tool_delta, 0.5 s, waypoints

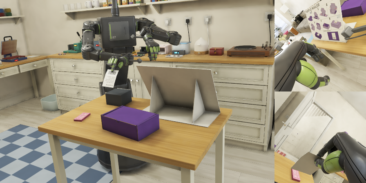R -174 330 1546, -39 57 -72, -28 -82 -50, 0, tips 15 40 123, 17 51 125, 6 45 66, -10 41 58, -22 41 53. L 77 310 1745, 7 97 -21, -30 22 93, 47, tips 15 -16 124, 23 -78 125, 6 -78 126, -9 -40 66, -21 -39 60. Base. Camera 1335, -2 29 96, 100 8 0

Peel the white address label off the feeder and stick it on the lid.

R500501506501500500500t500505498i501495498m500500500r500500500l500500500 L504497502500500500501t499499500i500500500m500500500r500500500l500500500 B517374553
